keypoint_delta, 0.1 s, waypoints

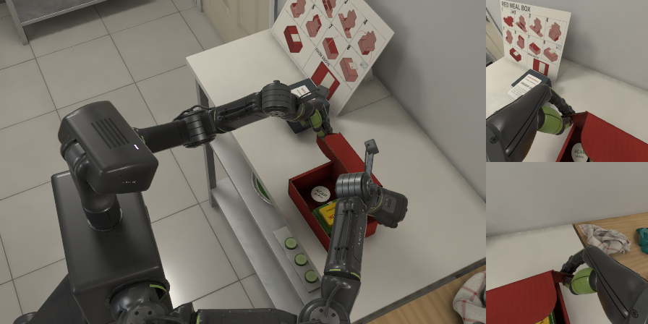R 296 1231 800, -6 88 46, 96 18 -21, 0, tips 13 44 123, 24 54 125, 7 59 125, -10 42 56, -22 42 51. L 186 1228 1010, 47 83 -31, -27 -20 -94, 0, tips 12 -39 124, 23 -49 125, 6 -54 125, -10 -43 55, -22 -42 50. Base. Camera 2244, -2 80 60, 100 2 0

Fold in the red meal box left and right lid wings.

R471515485534474543531476536t505515494i499494497m499490497r500502499l500500500 L473515474552470515544473525t506483494i498508497m499508497r500501500l500500500 B500500500
